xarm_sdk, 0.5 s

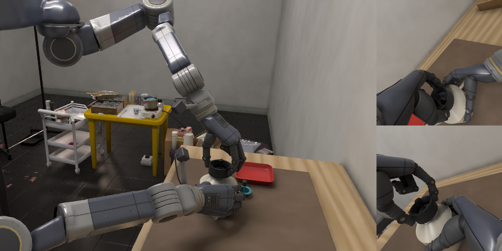R 554 95 924, -5 91 -42, 100 6 1, 94, tips 15 -7 125, 21 104 125, 4 101 126, -13 98 122, -28 99 105. L 556 100 986, -1 1 -100, -95 30 1, 50, tips 14 -12 124, 24 -76 125, 7 -77 125, -10 -43 56, -22 -42 51. Base. Camera 579 -669 1388, -14 92 -36, 99 16 5
right.set_servo_cartesian([554.3, 94.9, 924.0, 178.8, -65.2, 94.5])
right.set_gripper_position(834)
right.move_thumb(14.5, -6.7, 124.5)
right.move_index(20.7, 103.7, 124.8)
right.move_middle(3.6, 101.2, 126.1)
right.move_ring(-12.7, 98.3, 122.3)
right.move_little(-27.7, 99.4, 104.9)
left.set_servo_cartesian([555.6, 100.3, 986.3, 179.5, 0.5, -107.4])
left.set_gripper_position(439)
left.move_thumb(14.2, -12.3, 124.3)
left.move_index(23.7, -76.3, 125.0)
left.move_middle(6.7, -77.4, 125.1)
left.move_ring(-10.5, -43.0, 55.8)
left.move_little(-21.8, -41.6, 51.1)
base.move(0.0, 0.0, 0.0)

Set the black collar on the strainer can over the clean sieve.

right.set_servo_cartesian([553.9, 97.0, 922.7, 179.9, -65.2, 93.9])
right.set_gripper_position(699)
right.move_thumb(16.6, 37.3, 124.5)
right.move_index(19.9, 79.1, 128.8)
right.move_middle(3.8, 89.1, 126.2)
right.move_ring(-12.7, 91.3, 123.3)
right.move_little(-27.6, 99.6, 104.8)
left.set_servo_cartesian([554.5, 97.4, 984.8, 179.8, 0.0, -139.7])
left.set_gripper_position(310)
left.move_thumb(17.9, -42.0, 118.3)
left.move_index(22.2, -62.4, 122.4)
left.move_middle(6.4, -62.2, 120.9)
left.move_ring(-10.7, -43.3, 55.6)
left.move_little(-21.4, -41.5, 51.2)
base.move(-0.2, 0.0, 0.0)
